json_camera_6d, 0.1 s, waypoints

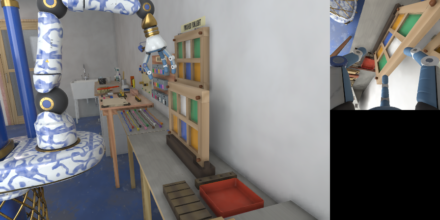R -8 -159 941, 28 92 28, 92 -34 21, 95, tips 0 -55 147, 48 28 147, -48 28 147. Base. Camera 1263, -4 -97 -22
{"arm": {"position": [-0.008, -0.159, 0.941], "rotation": [-0.289, -0.200, 0.936, 0.916, -0.341, 0.210], "gripper": 0.095, "thumb": [0.000, -0.055, 0.147], "index": [0.048, 0.028, 0.147], "middle": [-0.048, 0.028, 0.147]}, "base": [0.000, 0.000, 0.000]}

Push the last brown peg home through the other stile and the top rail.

{"arm": {"position": [-0.010, -0.158, 0.940], "rotation": [-0.292, -0.195, 0.936, 0.914, -0.344, 0.214], "gripper": 0.096, "thumb": [0.000, -0.055, 0.147], "index": [0.048, 0.028, 0.147], "middle": [-0.048, 0.029, 0.147]}, "base": [0.000, 0.000, 0.000]}
